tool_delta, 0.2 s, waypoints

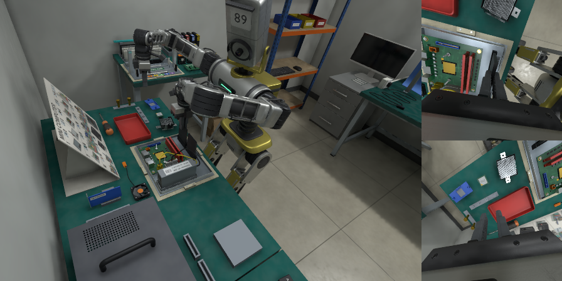R -245 558 1032, 0 100 0, 29 0 -96, 20. L -41 664 864, -1 100 1, 85 1 53, 6. Base. Camera 777, 8 64 76, 99 -13 0

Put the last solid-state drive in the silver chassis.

L500500512500500500494 B500500500
